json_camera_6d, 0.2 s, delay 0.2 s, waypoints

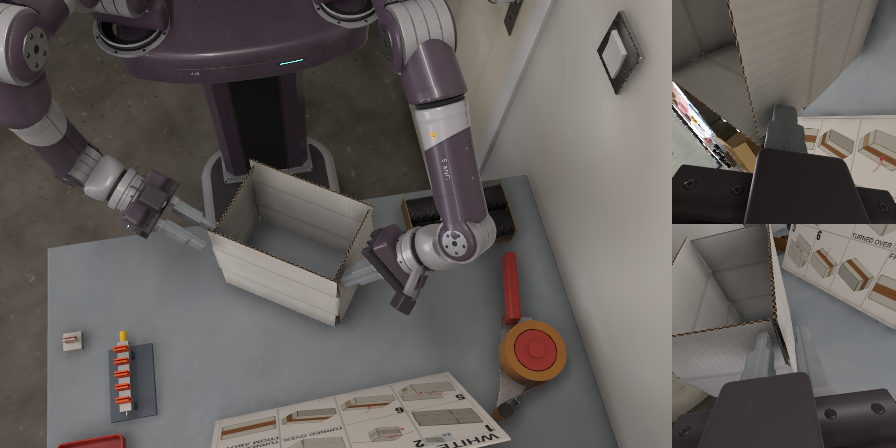R -215 17 1085, 84 50 22, -40 83 -38, 24. L 25 82 1054, -68 30 67, 63 71 32, 0. Base. Camera 1205, 1 -42 -91
{"right": {"position": [-0.215, 0.017, 1.085], "rotation": [0.378, -0.233, -0.896, -0.398, 0.833, -0.384], "gripper": 0.024}, "left": {"position": [0.025, 0.082, 1.054], "rotation": [0.376, -0.638, 0.672, 0.630, 0.708, 0.320], "gripper": 0.000}, "base": [0.000, 0.000, 0.000]}

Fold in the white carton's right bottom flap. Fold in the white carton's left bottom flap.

{"right": {"position": [-0.190, 0.031, 1.091], "rotation": [0.376, -0.232, -0.897, -0.408, 0.828, -0.384], "gripper": 0.027}, "left": {"position": [-0.007, 0.075, 1.072], "rotation": [0.378, -0.639, 0.670, 0.668, 0.690, 0.280], "gripper": 0.000}, "base": [0.000, 0.000, 0.000]}
